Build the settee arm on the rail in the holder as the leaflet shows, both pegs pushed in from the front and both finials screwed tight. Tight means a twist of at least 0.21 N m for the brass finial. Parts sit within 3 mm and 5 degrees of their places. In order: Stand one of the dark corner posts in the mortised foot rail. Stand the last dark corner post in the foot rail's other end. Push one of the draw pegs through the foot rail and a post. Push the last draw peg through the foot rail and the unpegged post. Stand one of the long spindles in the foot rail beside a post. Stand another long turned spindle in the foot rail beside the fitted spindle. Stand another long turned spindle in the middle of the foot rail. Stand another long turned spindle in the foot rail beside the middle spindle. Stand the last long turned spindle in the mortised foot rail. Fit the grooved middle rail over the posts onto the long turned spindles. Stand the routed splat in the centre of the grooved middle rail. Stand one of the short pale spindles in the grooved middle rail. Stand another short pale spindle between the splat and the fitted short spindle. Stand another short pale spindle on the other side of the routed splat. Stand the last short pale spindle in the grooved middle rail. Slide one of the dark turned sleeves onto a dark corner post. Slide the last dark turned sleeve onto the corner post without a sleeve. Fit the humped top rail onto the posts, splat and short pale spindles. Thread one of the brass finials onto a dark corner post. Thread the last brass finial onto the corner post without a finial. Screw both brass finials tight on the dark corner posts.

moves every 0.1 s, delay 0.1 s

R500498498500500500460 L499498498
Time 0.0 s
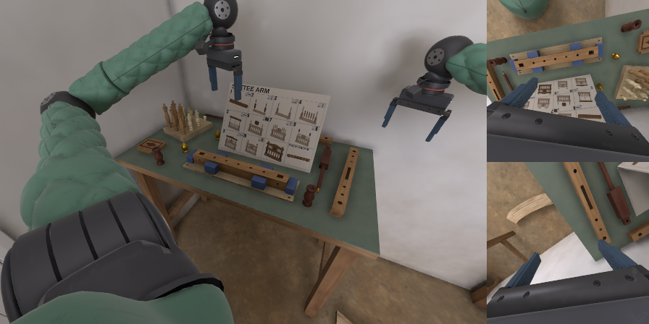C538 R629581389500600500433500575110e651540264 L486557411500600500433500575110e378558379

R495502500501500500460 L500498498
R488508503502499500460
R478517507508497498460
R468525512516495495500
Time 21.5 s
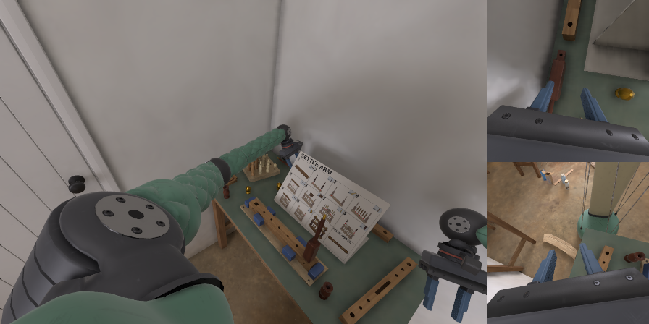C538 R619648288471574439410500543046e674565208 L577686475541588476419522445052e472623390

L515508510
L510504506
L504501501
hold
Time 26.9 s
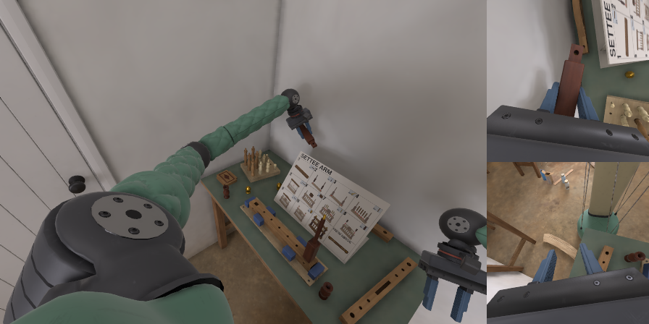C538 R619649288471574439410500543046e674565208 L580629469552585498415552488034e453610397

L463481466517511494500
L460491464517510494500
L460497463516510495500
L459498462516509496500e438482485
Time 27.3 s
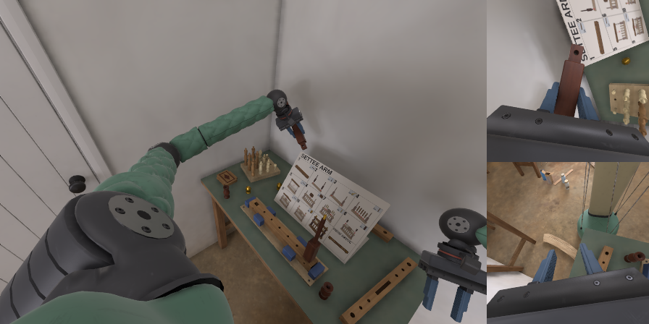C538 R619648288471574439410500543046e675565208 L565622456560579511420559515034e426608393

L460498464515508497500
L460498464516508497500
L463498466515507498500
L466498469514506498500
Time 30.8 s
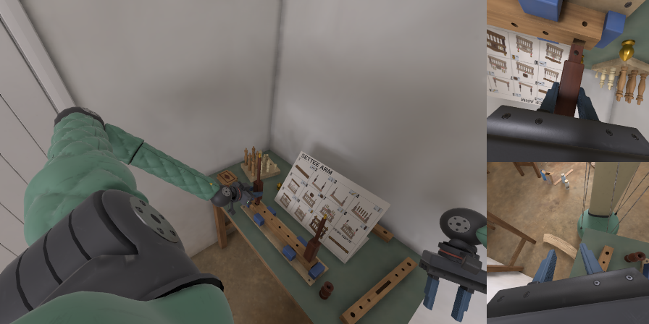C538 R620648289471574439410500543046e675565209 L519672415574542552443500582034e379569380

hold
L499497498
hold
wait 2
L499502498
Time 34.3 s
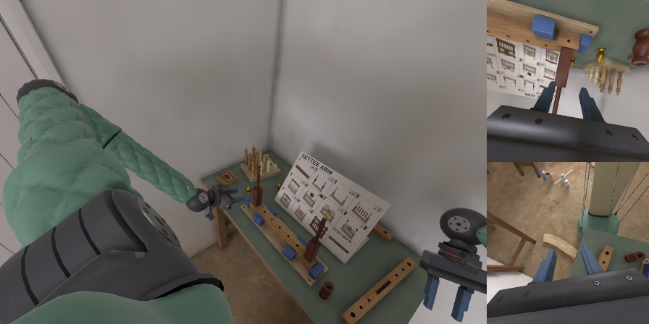C538 R620648289471574439410500543046e675565209 L495665405571546554441498580046e373549375

L493476527498489516500e507475503
L513491538496492515500
L526503544495494513500
L530505545495495512500
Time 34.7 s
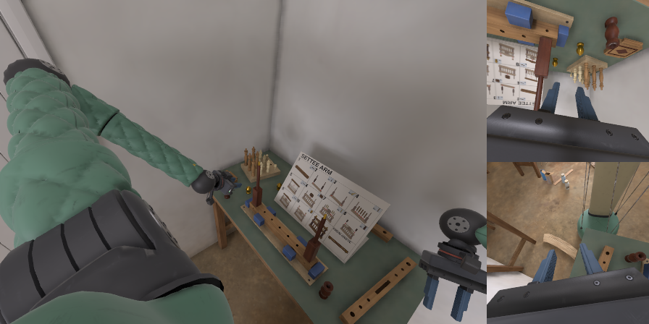C538 R620649289471574439410500543046e675565210 L497659421550563560432486572032e374541377

L530505543495496511500
L529505542494497511500
L529505541493497510500
L530505540492498510500
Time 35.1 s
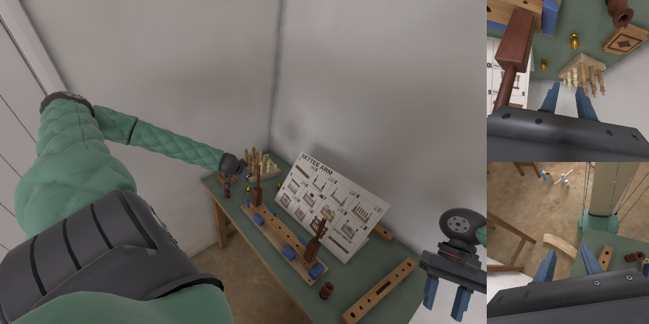C538 R620648288471574439410500543046e675565209 L508662437538573556431482570032e377558379

L532506541491499510500
L532506542491500509500
L532506542490501508500
L532505541490502507500
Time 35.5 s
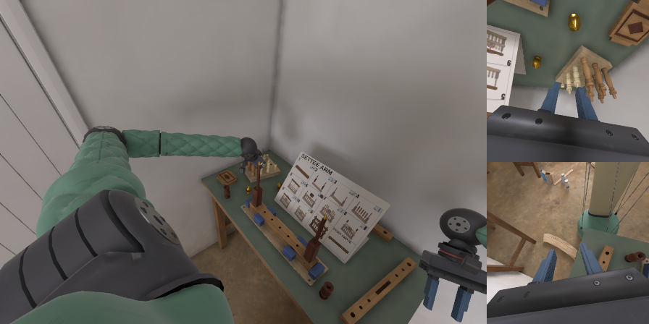C538 R620649288471574439410500543046e675565209 L523666457526586544433483573032e393592385

L533504540489504505500
L533504540489505503500
L533505540491505500500
L533508539493505497500
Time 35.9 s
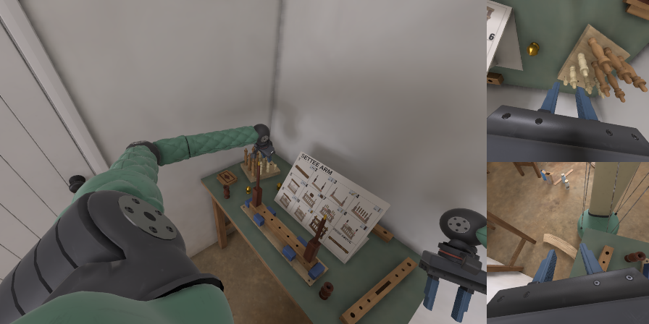C538 R620649288471574439410500543046e675565208 L535668472524593529439491578032e410604389

L529517534495504495500
L520529522498503496500
L511532511
L504525504
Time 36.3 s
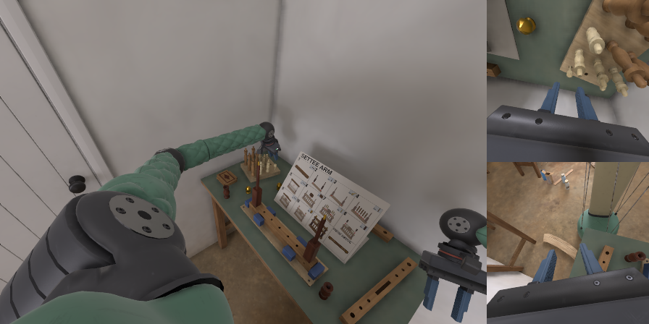C538 R619649288471574439410500543046e674565208 L546678484531593521443500582032e430613391

L499513500
hold
hold
hold
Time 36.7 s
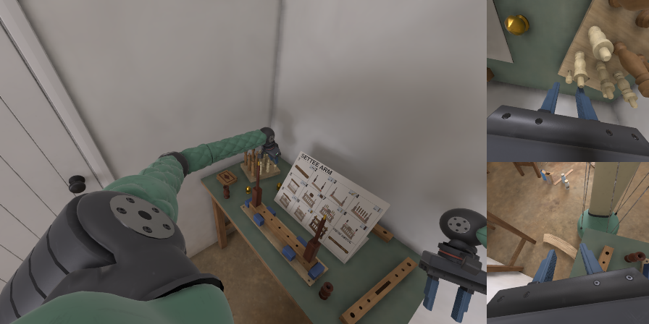C538 R619648288471574439410500543046e675565208 L546683485531593522443500582032e433616391

hold
hold
hold
L499498499
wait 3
L501504501500500499500
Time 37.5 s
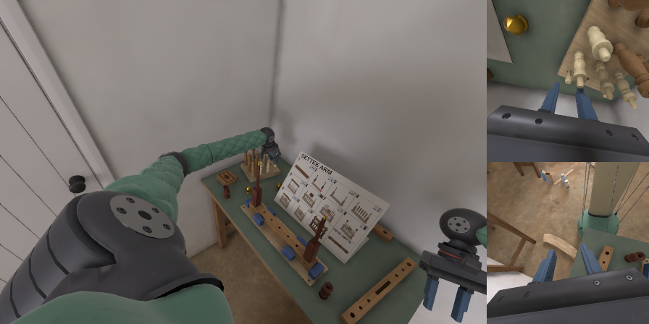C538 R619648288471574439410500543046e675565208 L546683485530593522443499582032e433616391

L503510504
L506516504501500499500
L507518504501500499500
L505515502
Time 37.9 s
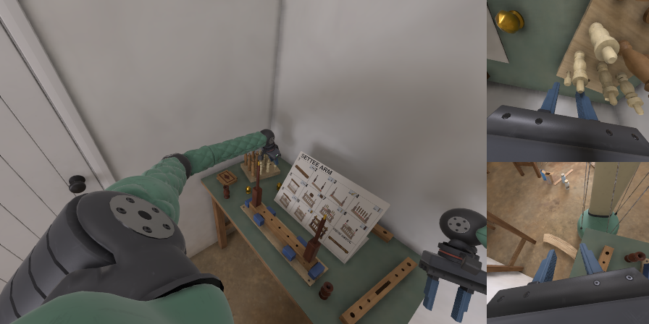C538 R620648288471574439410500543046e675565208 L548688487532592522443500582032e436619390

L504509501
L501503500
hold
hold
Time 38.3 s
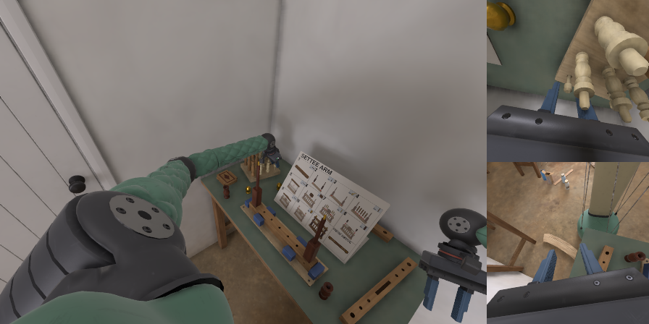C538 R619648288471574439410500543046e674565208 L549693488532592522443500582032e439621389

L500497499500500500468
hold
L500498499
hold
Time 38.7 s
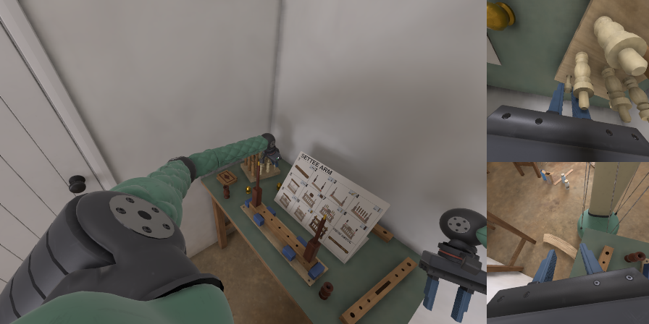C538 R619648288471574439410500543046e675565208 L549693488532592522443500582015e440621390

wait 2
L500494498
L500489498
L499482498
L498477496
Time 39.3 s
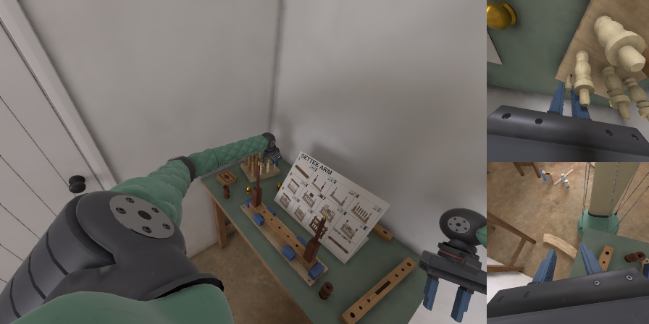C538 R619648288471574439410500543046e674565208 L550692488532592522443500582014e439621390

L498470485501501500500
L498465472502503500500e482489502
L498463462504507500500e475486501
L498463457505511500500
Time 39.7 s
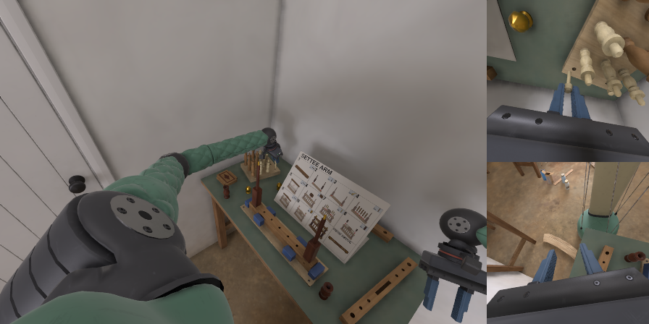C538 R619648288471574439410500543046e674565208 L549681482532592523444498583014e431616390

L499464455507516501500
L499464455510520501500
L499463455512522501500
L498464455513524502500
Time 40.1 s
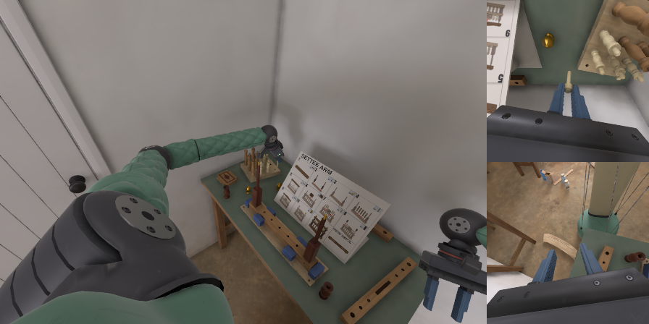C538 R620649288471574439410500543046e675565208 L548664463537589527467486593014e413605390

L499464455514524502500
L499464455515524502500
L499464456516523503500
L499463456516523503500
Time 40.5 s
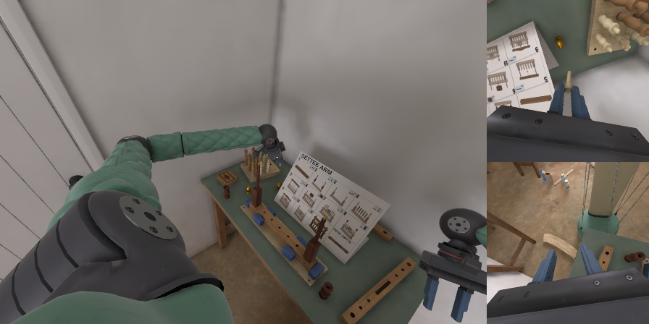C538 R620649288471574439410500543046e675565208 L548652447543585531495468595014e404597389

L499464456516522503500
L499465457516522504500
L499465455517522504500
L498468454518522505500
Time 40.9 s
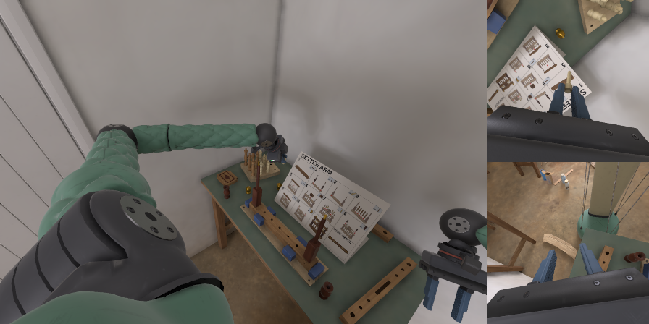C538 R620649288471574439410500543046e675565209 L547635427551578536530445578014e393583387

L498478452520523505500
L499490451522523506500
L499506453522522506500
L499519455522521506500
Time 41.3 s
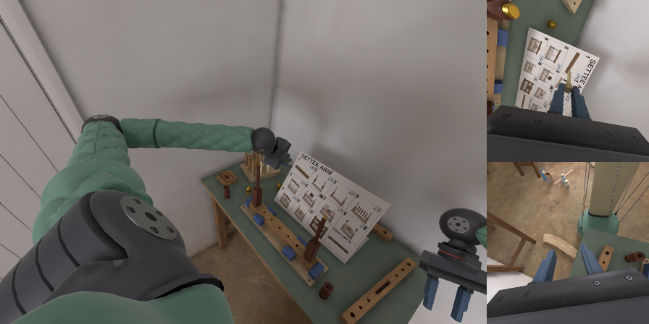C538 R620649289471574439410500543046e675565209 L547628410557572540553431550014e389578386

L498529459521520506500
L498534461520518506500
L498536461520517506500
L499536460521516506500
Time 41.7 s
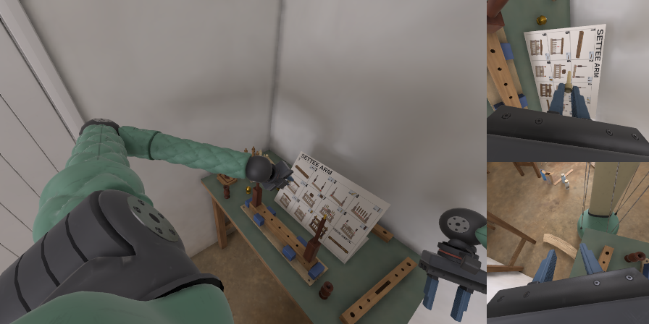C538 R620649289471574439410500543046e675565209 L546640393563564544568427509014e388582385

L498536461521516507500
L498537460522515507500
L498536462521514507500
L499537460522514508500
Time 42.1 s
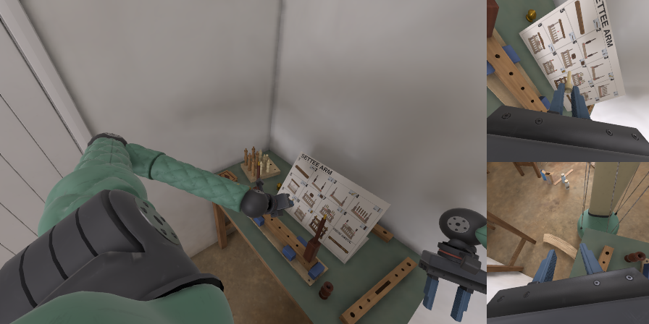C538 R620649289471574439410500543046e675565209 L545655377568556547572437471014e390594382

L498537461523514508500
L498537460523514508500e511537490
L498536461523513508500e512536489
L499537461523512508500
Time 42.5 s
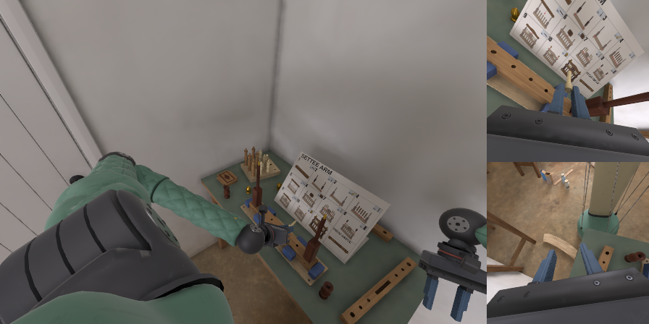C538 R620648289471574439410500543046e675565209 L545671361572548550569460439014e393609378

L498536462520510507500
L497538460518509507500
L497537461514507505500
L499535464510504503500
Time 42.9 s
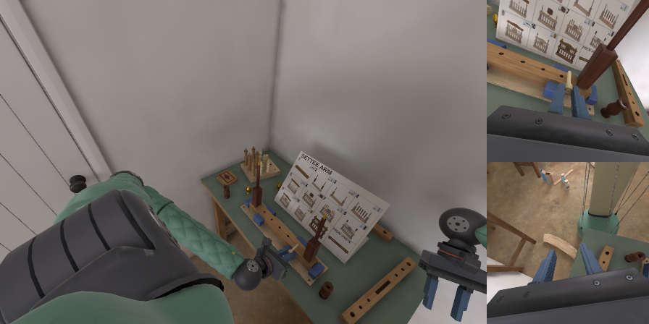C538 R620648289471574439410500543046e675565209 L544687345575540552561489421014e397625371

L504526476506502502500
L508517487503501502500
L509507497501501501500
L507502502
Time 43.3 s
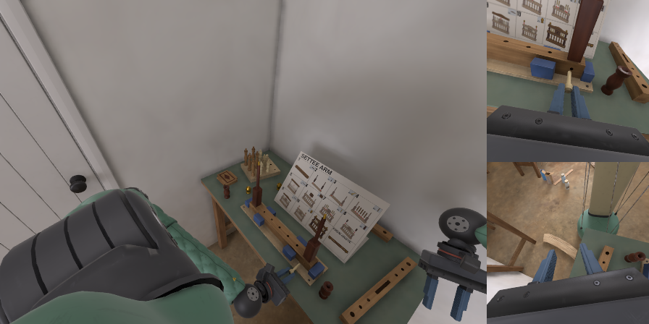C538 R620648289471574439410500543046e675565210 L546700335576538553557500418014e401637364

L504499502
hold
hold
hold
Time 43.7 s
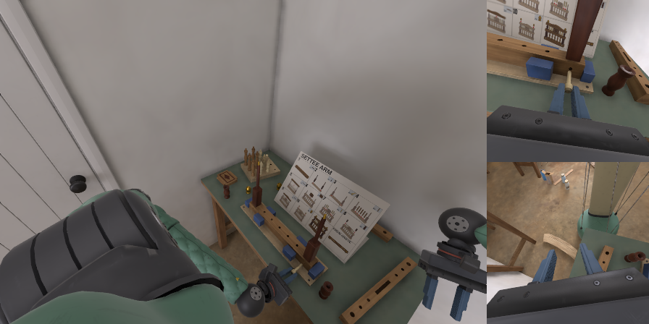C538 R620648289471574439410500543046e675565210 L547700336576538553557500418014e402637364

hold
L501499499
hold
L501499499
hold
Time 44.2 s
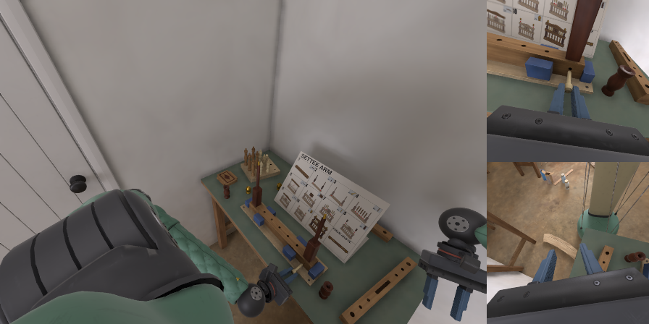C538 R620649289471574439410500543046e675565210 L547700336576538553557500418014e402637364

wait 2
L504499501
L508500504
L511500506e511502506
L511499508500501500500
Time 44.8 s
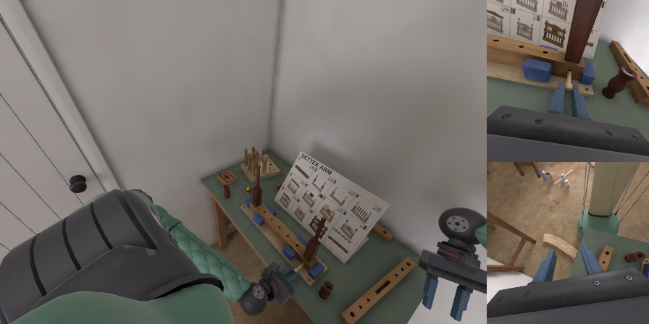C538 R620648289471574439410500543046e675565210 L550701337576538553557500418014e403638364

L517498512
L523499516
L525499517
L523498516
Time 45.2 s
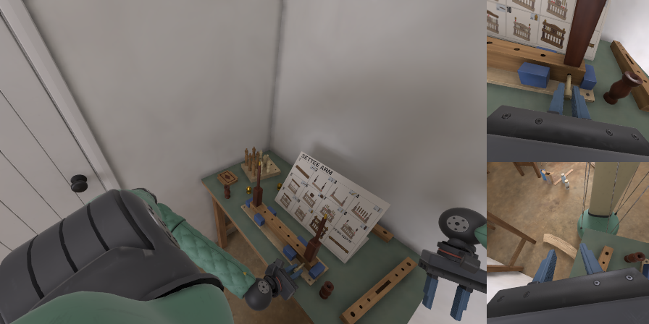C538 R621648290471574439410500543046e676565211 L555701340576539552557500418015e407638367

L520497513
hold
hold
L506498504
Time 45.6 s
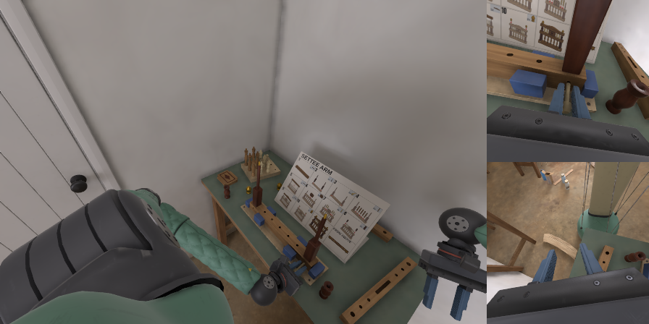C538 R620649290471574439410500543046e675565210 L558701342576539552556500417014e409639367

hold
hold
hold
hold
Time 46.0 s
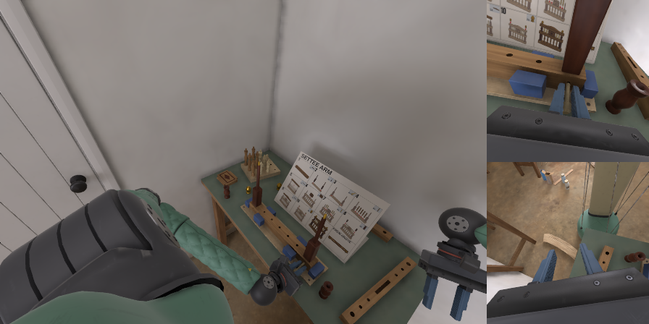C538 R620648289471574439410500543046e675565210 L558701343576538552556500417014e410639367

hold
L495498496
L486496491499500501500
L484489495495500507500
L489480506491500513500
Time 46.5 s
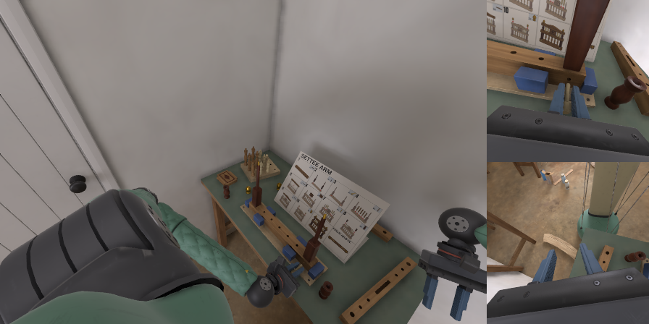C538 R620649289471574439410500543046e674565210 L554700340576540551556499417014e407638366

L494477512487500518500
L497480513484501521500
L498481512483501523500
L497481512483501524500
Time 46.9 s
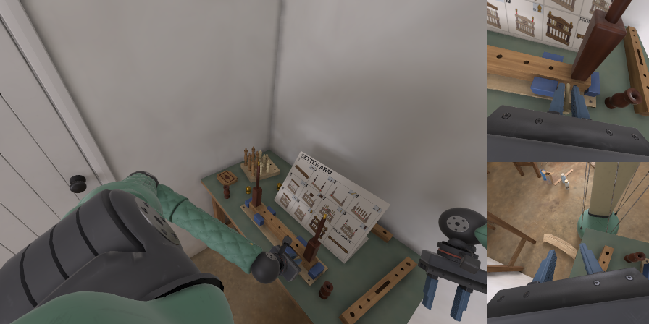C538 R620648289471574439410500543046e675565210 L552692346562567541556498417014e408627376

L496481511483500523500
L495481512483500524500
L495482513482500525500
L496486516481500527500
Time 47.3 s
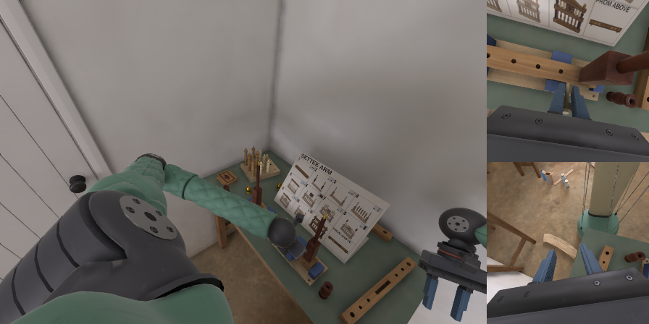C538 R620648289471574439410500543046e675565209 L550684352530594518557497418014e417613388

L495490519480500528500
L495496522480501529500
L495501525480501529500
L497505525482500527500
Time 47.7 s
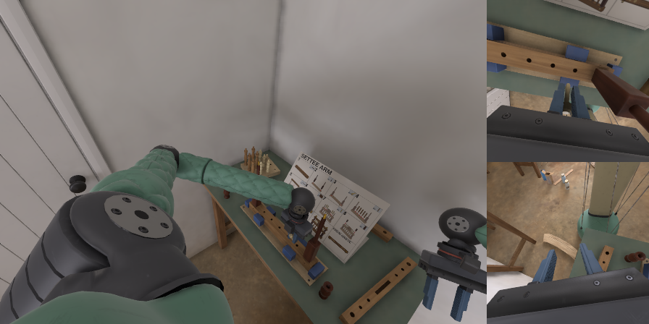C538 R620648289471574439410500543046e674565209 L548682360495600493557497418014e427610393

L497506524484500523500
L498509517489500516500
L498512509495500509500
L499511503
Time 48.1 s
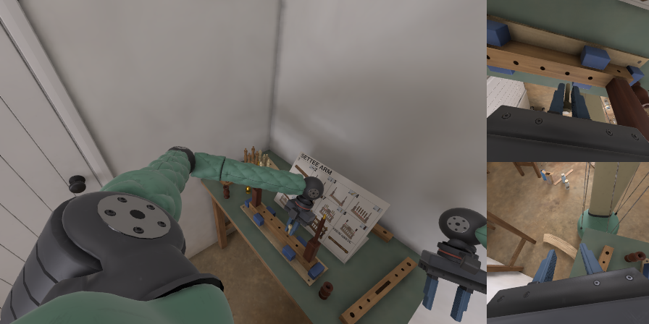C538 R619649288471574439410500543046e674565209 L546686368468591473558497419014e439613394

L499507500
L500503499
L500501499
L500500499
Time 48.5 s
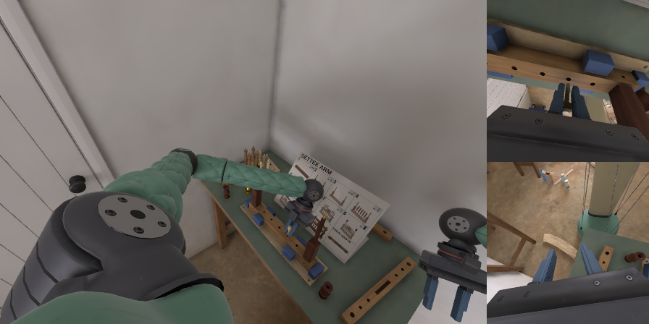C538 R619648289471574439410500543046e674565209 L546689369466590473558497419014e441614394

hold
hold
L499502498
L499506498
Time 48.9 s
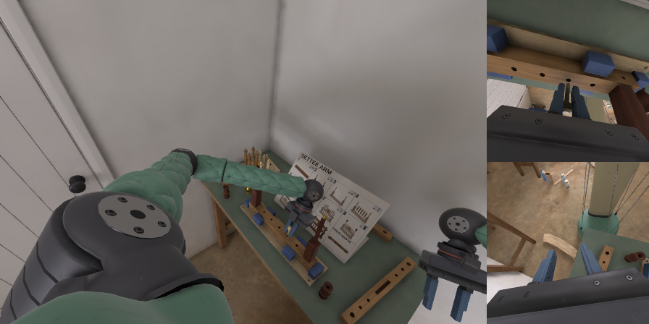C538 R619648289471574439410500543046e674565209 L546690369466590473558497419014e441615394

L500507498
L500506499500500500512
L500503499
hold
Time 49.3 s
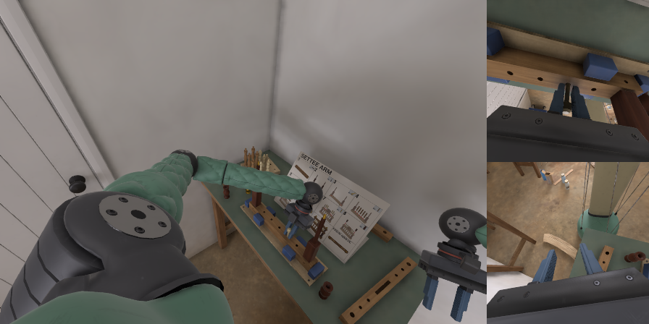C538 R619648289471574439410500543046e674565209 L546693369466590473558497419024e441616393

hold
hold
L500492499
L500487499
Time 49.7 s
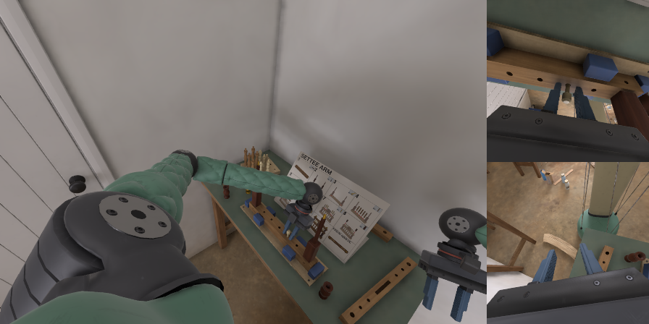C538 R619648289471574439410500543046e674565209 L546693369466590473558497419026e441616393

L500486499
L499488498
L499491498
L500494499
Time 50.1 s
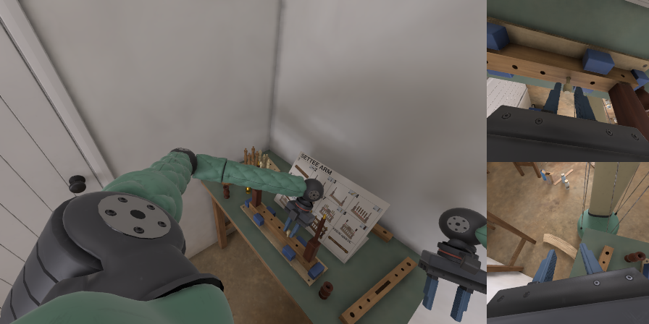C538 R619648289471574439410500543046e674565209 L546688369466590473558497419026e441614394

L500496499
hold
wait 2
L499500499
L499502499500500500474
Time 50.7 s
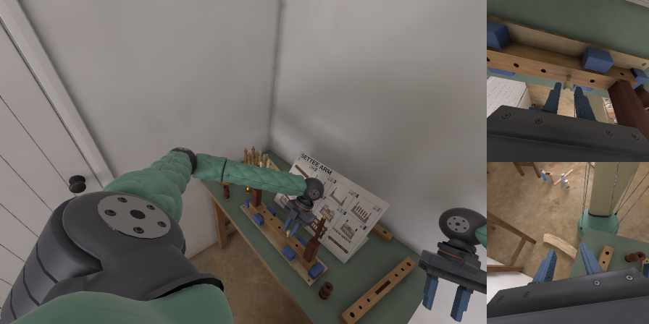C538 R619648289471574439410500543046e674565209 L546687369466590473558497419026e441614394

hold
hold
hold
hold
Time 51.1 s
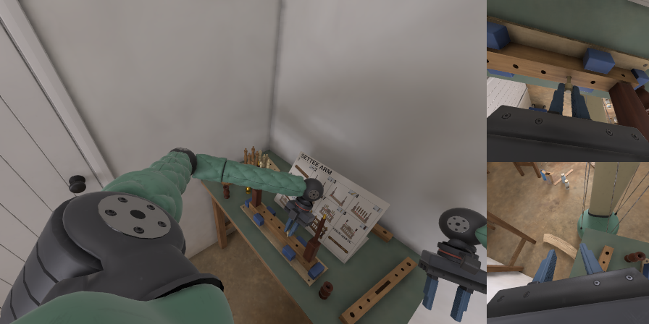C538 R619648289471574439410500543046e674565209 L546688369466590473558497419014e440614394

L499495498
L499491498
L500484498
L500481496501500499500
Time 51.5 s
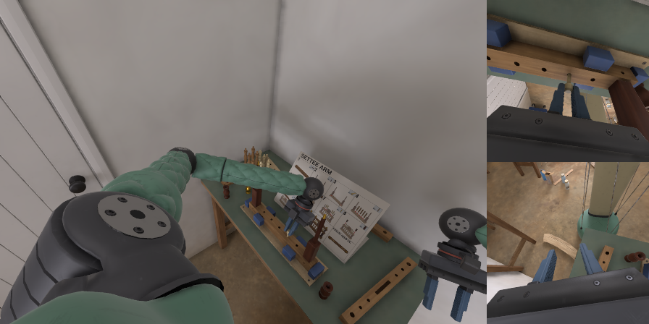C538 R619648289471574439410500543046e674565209 L546685369466590473558497419014e440613394

L497481483504500495500
L494484468507500490500e486494500
L493489461512500482500
L494492460516500476500
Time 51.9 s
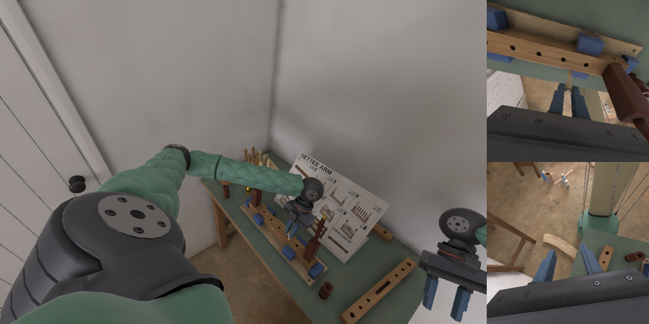C538 R619649288471574439410500543046e674565209 L544679358480597483558498418014e432610394

L495493460517500474500
L496493460518500473500
L497497464518500473500
L498502469518500473500
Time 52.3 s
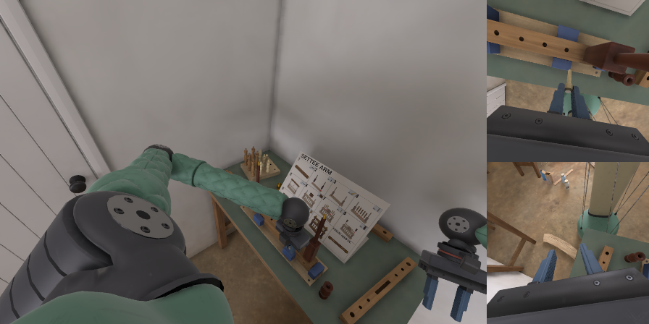C538 R619648289471574439410500543046e675565209 L543677344514599506557497418014e422609392

L499508476518500474500
L499513482517500476500
L500518486517500477500
L501524490517500477500
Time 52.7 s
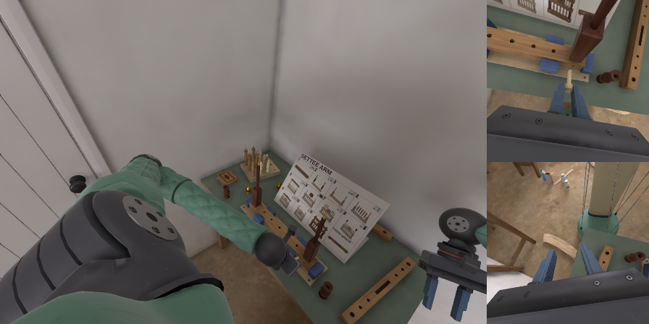C538 R620649289471574439410500543046e675565209 L542682335551580531555497417014e409617382

L502528494517500478500
L502534496517500478500
L502535497516500479500
L504528500511500485500
